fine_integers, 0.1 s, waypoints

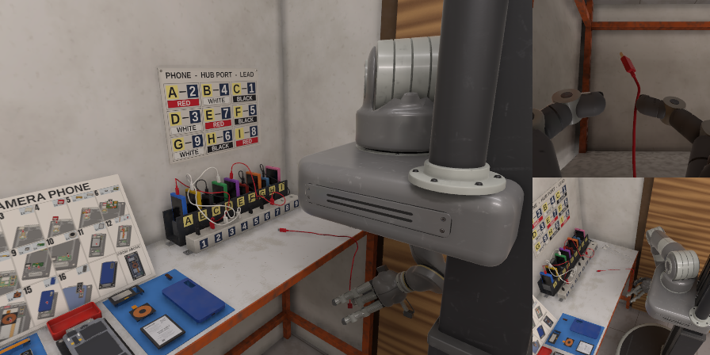R 306 -346 574, 79 -1 -62, 5 100 4, 31, tips 0 -28 158, 30 125 157, 0 26 160, -30 124 157. Base. Camera -153 535 1267, 68 -68 -27, -72 -70 -4
30569,-34554,57407,719,22358,174,3080,0,-2836,15765,3035,12460,15678,0,2574,15978,-3034,12403,15745,0,0,0

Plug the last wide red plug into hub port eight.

29795,-34316,57367,1416,22685,-169,2267,0,-2736,15665,3034,12460,15778,0,2374,15878,-3034,12503,15745,-38,-6,4
